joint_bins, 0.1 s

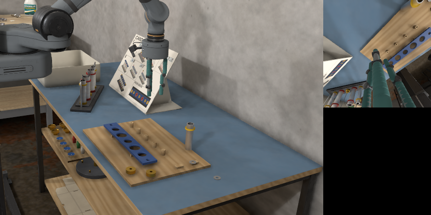R joints 57 -60 43 101 -10 41 -6, 532 -110 168, 1 0 -100, -4 -100 0, 44. Torso joints 868. Base. Camera -215 -1425 693, 48 80 -37, 87 -50 5

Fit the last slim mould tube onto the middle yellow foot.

130 139 132 120 127 132 114 87 128 128 128 128
